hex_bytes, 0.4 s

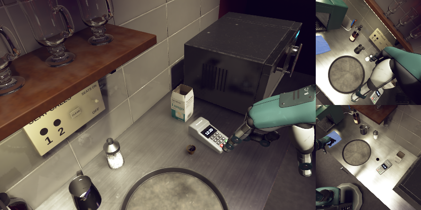R 149 309 230, 0 100 -1, -90 0 44, 71, tips 15 -12 123, 15 105 124, 6 43 76. Camera 743, -4 64 77, 100 7 0

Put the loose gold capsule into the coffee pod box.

6F0A0C9007858C39A888F8038E781480372A816800800800
